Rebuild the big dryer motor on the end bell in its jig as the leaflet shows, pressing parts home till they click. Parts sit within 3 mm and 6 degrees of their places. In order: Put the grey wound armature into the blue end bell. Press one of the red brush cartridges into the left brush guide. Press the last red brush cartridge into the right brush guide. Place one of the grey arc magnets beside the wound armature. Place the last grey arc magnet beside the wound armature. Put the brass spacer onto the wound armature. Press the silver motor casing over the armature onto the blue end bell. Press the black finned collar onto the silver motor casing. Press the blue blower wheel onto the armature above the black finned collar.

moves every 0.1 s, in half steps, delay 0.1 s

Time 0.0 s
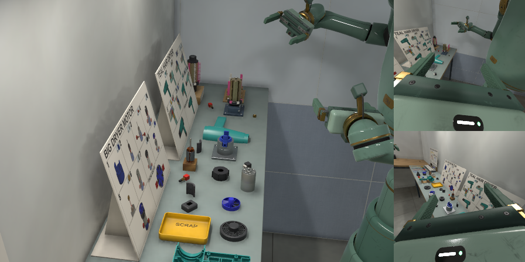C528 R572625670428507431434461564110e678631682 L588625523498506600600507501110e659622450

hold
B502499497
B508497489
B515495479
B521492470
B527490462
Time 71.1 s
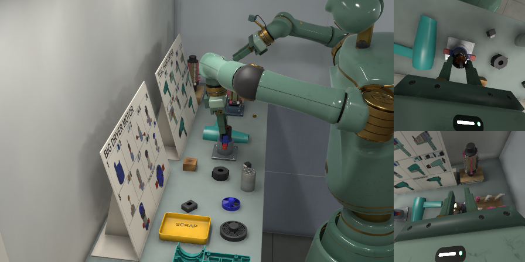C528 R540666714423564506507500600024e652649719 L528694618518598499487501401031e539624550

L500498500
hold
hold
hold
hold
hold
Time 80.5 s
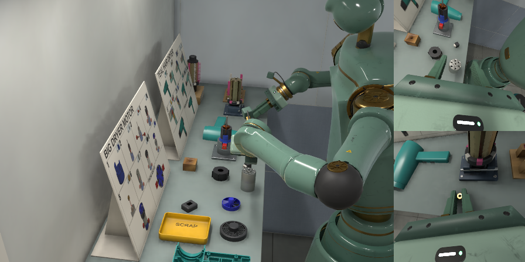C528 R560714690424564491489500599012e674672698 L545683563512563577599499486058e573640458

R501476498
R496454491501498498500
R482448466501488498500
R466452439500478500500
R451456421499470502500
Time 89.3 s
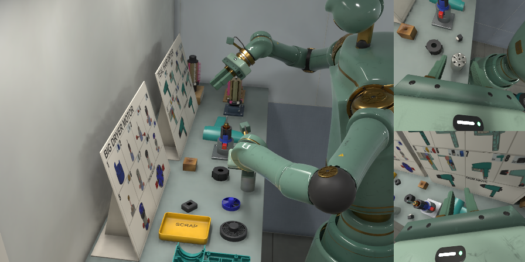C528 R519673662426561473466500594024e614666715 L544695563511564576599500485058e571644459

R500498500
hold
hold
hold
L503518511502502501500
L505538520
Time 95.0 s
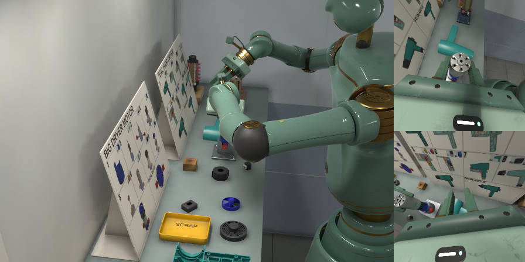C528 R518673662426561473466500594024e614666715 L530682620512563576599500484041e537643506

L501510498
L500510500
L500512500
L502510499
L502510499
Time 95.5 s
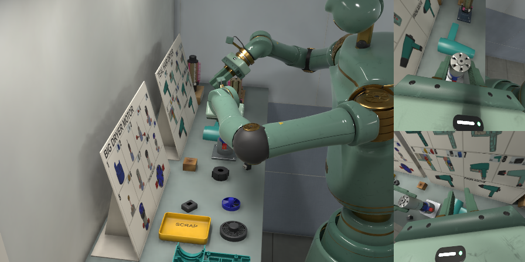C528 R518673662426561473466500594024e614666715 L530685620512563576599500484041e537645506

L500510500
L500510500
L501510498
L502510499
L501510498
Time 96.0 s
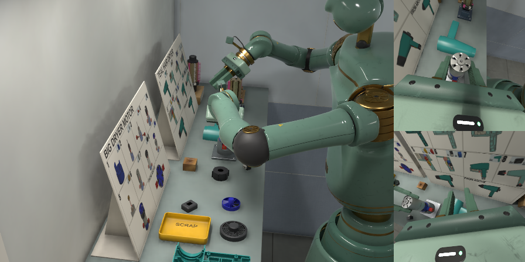C528 R518673662426561473466500594024e614666715 L530688620512563576599500484041e537646506

L500510500
L500510500
L501510498
L501510498
L501510498
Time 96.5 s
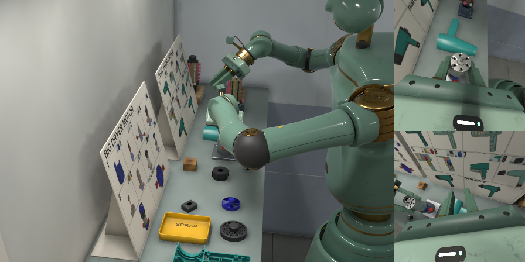C528 R518673662426561473466500594024e614666715 L530691620512563576599500484041e537648507

L501510498
L501512498
L501514498
L500498500
hold
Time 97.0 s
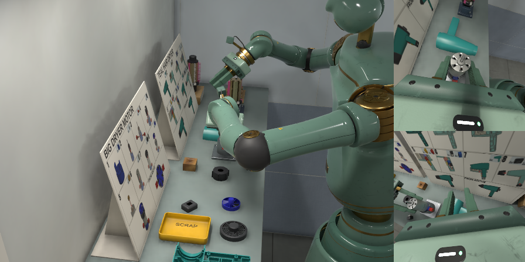C528 R519672662426561473466500594024e614666715 L531693620512563577599500484041e538650507

hold
L501498498
hold
hold
L501498498500500500514
L501498498500500500511
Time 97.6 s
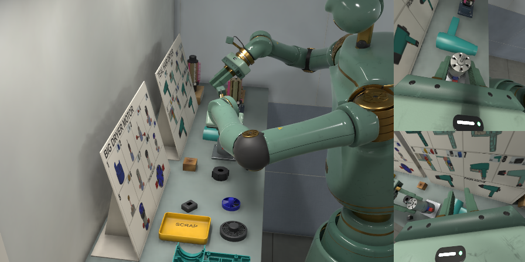C528 R518673662426561473466500594024e614666715 L531692620512563576599500484043e537649507

hold
hold
L501496496
L498480483
L496464468
L495454457
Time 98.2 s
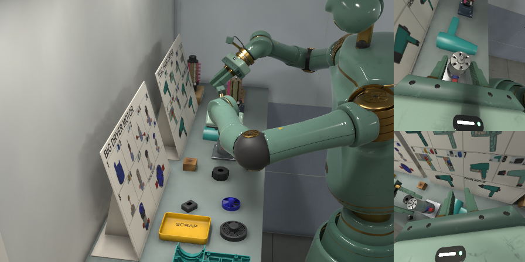C528 R518673662426561473466500594024e614666715 L530691618512563576599500484052e538649505

L494456451500500500505
L492474442500504500500
L489498433500510500500
L489528425500514500500
L488548420500516500503
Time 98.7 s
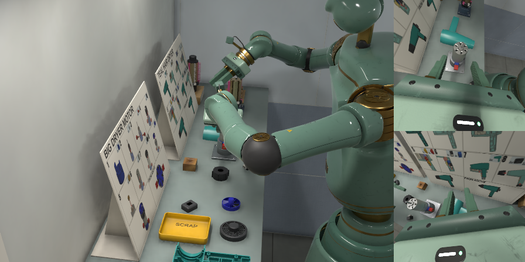C528 R518673662426561473466500594024e614666715 L528683604514563576598501482057e541645493

L488558418501516498500
L487556422501516498503
L490550429500516500500
L491546440500516500500
L493542457500510500500
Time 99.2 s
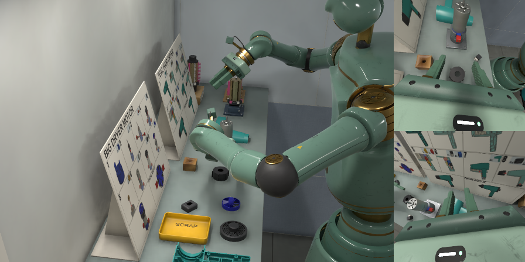C528 R518673662426561473466500594024e614666715 L524697584525562574595500468063e549652483

L496534474
L499520487500502500500
L501510496
L500504500
hold
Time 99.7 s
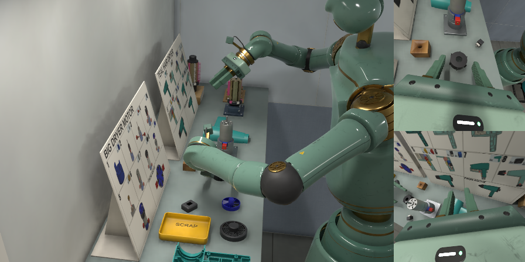C528 R518673662426561473466500594024e614666715 L523704578529562573593500463063e551655481

hold
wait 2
L508516517500496500500
L513534530500494500500
L513538530
L508530519
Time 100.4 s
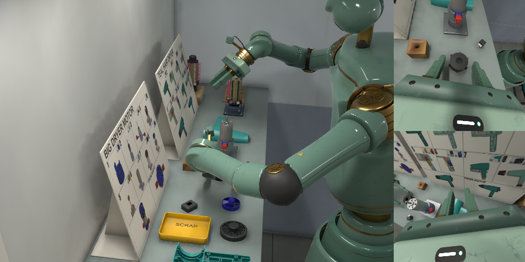C528 R518673662426561473466500594024e614666715 L525708581527562574594500465063e550657483

L504518507
L503506503
hold
L502498501499500502460
L500500500499500502460
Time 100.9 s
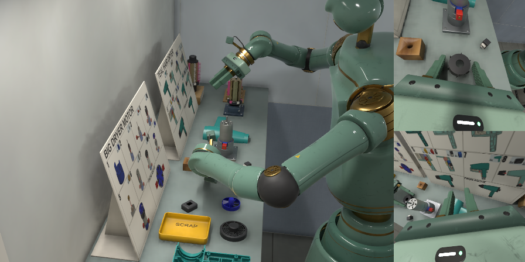C528 R518673662426561473466500594024e614666715 L526712584527562574594500466063e550660485

L501500498500500500460
L501500498500500500490
L500500500498500499490
L500500500498500499490
hold
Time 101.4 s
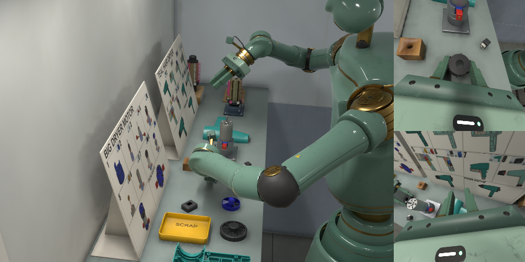C528 R518673662426561473466500594024e614666715 L526712584526563573594500466046e550659485

hold
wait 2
L502476501
L501450502
L502426509500498500500e492460492
L503416519502498501500e488456497
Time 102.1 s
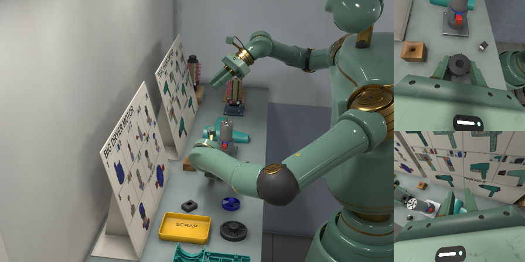C528 R518673662426561473466500594024e614666715 L525707584526563573594500466046e550657484

L506410539502496501500
L509410560500494500500
L512418580500488500500
L511428590502484501500
L513438592502482501500
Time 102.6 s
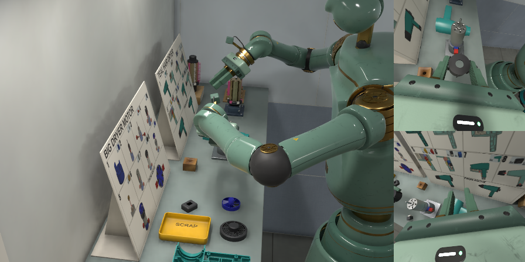C528 R518673662426561473466500594024e614666715 L527686596522563574596500471046e544646488

L511446590502484501500
L512464580502486501500
L508486564502490501500
L504514538502494501500
L502532515
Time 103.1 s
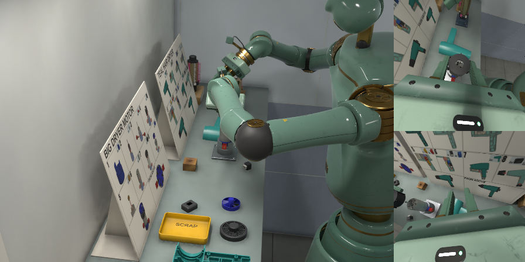C528 R518673662426561473466500594024e614666715 L530675617513563577599500484046e537640503

L502528501
L501514498
hold
L500502500
hold
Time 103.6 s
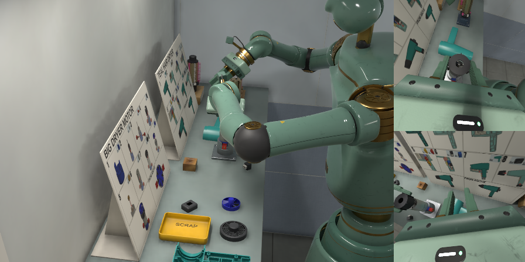C528 R518673662426561473466500594024e614666715 L531680619512562578599500485046e537643505

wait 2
L502500501
L501504502498500499500
L501508504
L501510502
L502510501
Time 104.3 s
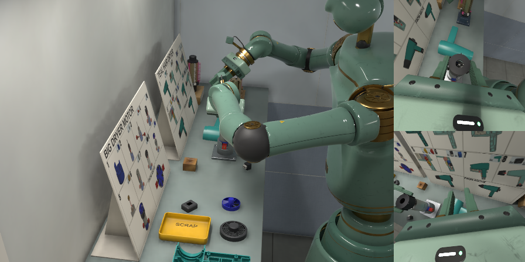C528 R518673662426561473466500594024e614666715 L530681619512563577599500485046e537643506

L500510500
L500510500
L502512501
L502510499
L501510498
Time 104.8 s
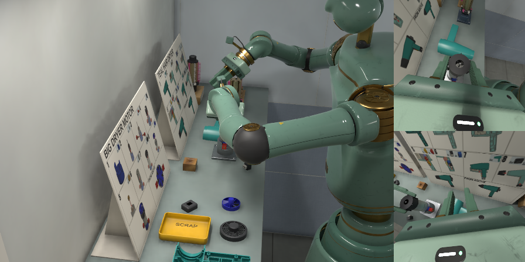C528 R518673662426561473466500594024e614666715 L531684620512563577599500485046e537645506

L500510500
L500512500
L500510500
L501510498
L502512499
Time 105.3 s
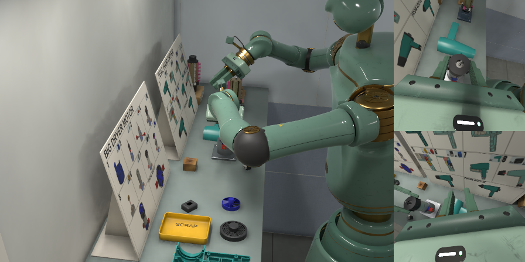C528 R518673662426561473466500594024e614666715 L530687620512563577599500485046e537647506

L500512500
L500510500
L500512500
L500516500
L500500500500500500500
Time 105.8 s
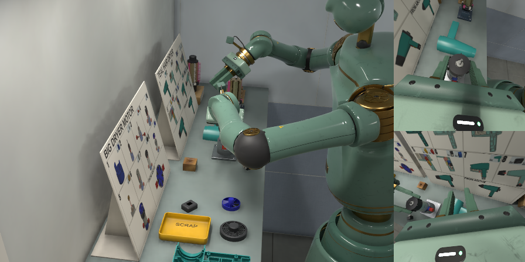C528 R519672662426561473466500594024e614666715 L531689620512562577599500485046e537648506

hold
L500500500498500499500
hold
hold
hold
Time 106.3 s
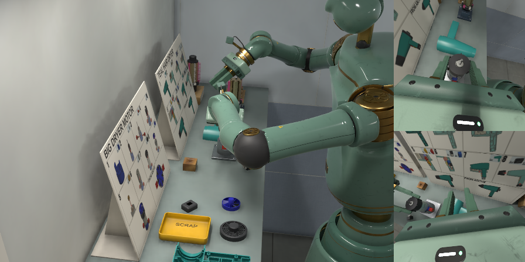C528 R518673662426561473466500594024e614666715 L531689620512562577599500485046e537648506

L500500500500500500515
L500500500500498500511
hold
L502498499500500500500
L501496496
L499480481
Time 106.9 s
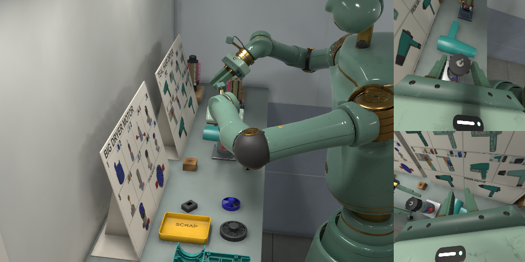C528 R518673662426561473466500594024e614666715 L531689620512562577599500485057e537648506

L495460464
L494450451
L496454443500500500504
L498476429498492499500
L502500416496484499500
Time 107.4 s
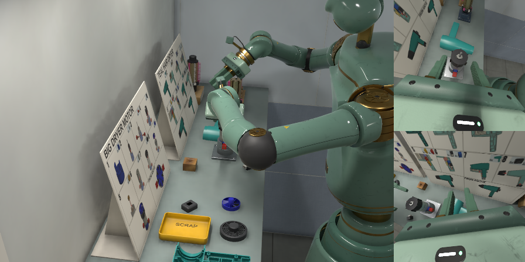C528 R518673662426561473466500594024e614666715 L529680610511562577599500485061e540643497

L505524402494480498500
L507538396494478498500
L507546396494476498500
L507546396494476498503
L507544394494476498500e575494429
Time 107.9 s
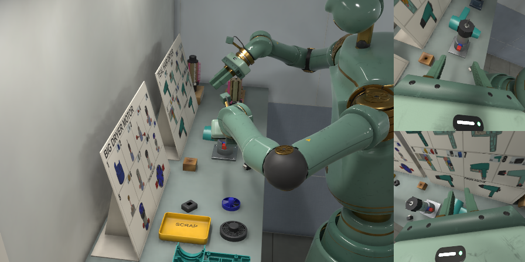C528 R518673662426561473466500594024e614666715 L530686585498565576600499504061e553643475

L507544394494476498500
L507544396494476498500
L507546396494476498503
L505542402494478500500
L507540411494480498500
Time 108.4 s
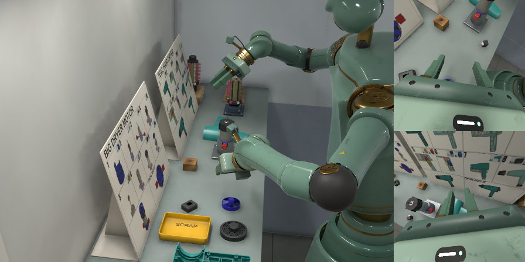C528 R518673662426561473466500594024e614666715 L531697558482569570597499526067e574642458

L505536433496486499500
L503532457498490499500
L501522482498496499500
L502512494
L500504500
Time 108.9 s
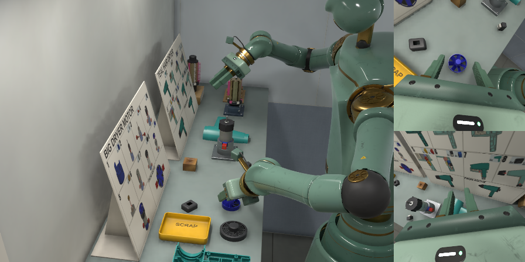C528 R518673662426561473466500594024e614666715 L531706543474571566593499537067e585641452

hold
hold
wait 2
L499500502
L499504504
L498508506
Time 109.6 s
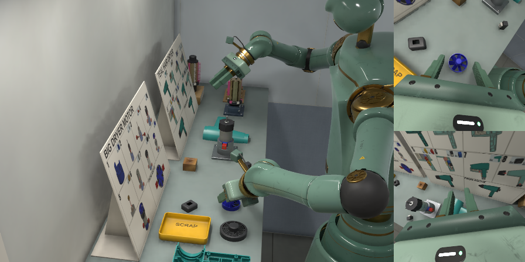C528 R518673662426561473466500594024e614666715 L531707544475571566593499536067e585642452

L498510506
L498510506
L498508506499500502500
L498508506
L498508506
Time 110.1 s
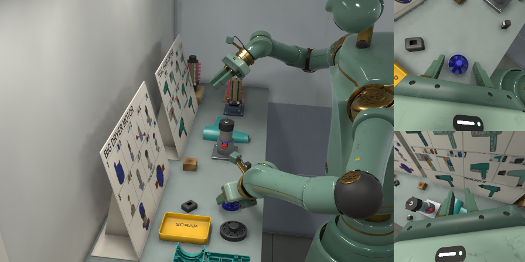C528 R518673662426561473466500594024e614666715 L530709545474571566593500536067e583643453

L499510504
L499510502
L500510500
L502510501
L502510501
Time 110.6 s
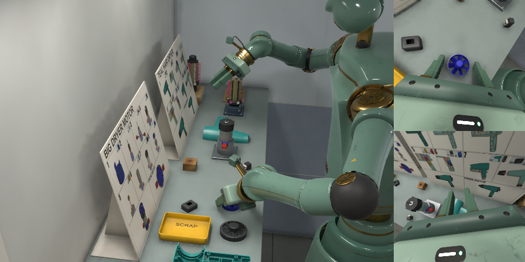C528 R518673662426561473466500594024e614666715 L530712546474571566593500536067e581644454

L500510500
L500510500
L500500500
hold
hold
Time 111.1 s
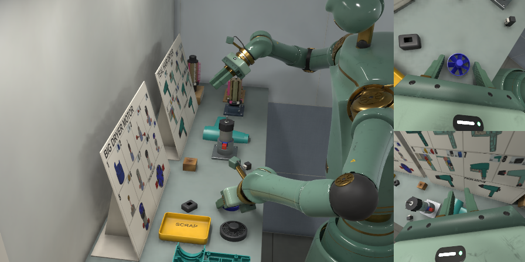C528 R518673662426561473466500594024e614666715 L530713546474571566593500536067e581645454

hold
hold
hold
L500498500500500500460
L500498500500500500460
L500500500499500502460
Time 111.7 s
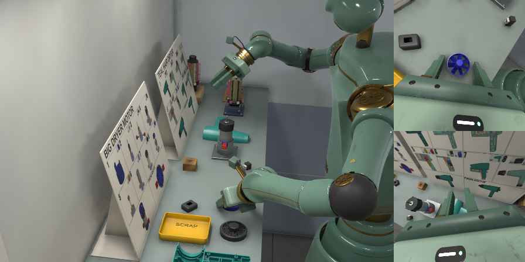C528 R518673662426561473466500594024e614666715 L530713546474571566593500536052e581645454

L501500498499500502490
L501500498500500500490
L500500500500500500490
L500500500500500500500
hold
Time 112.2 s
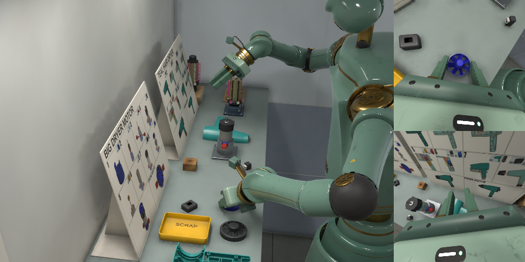C528 R518673662426561473466500594024e614666715 L530713546474571566593500536051e581645454

hold
hold
hold
L501476502
L502452509
L502442533
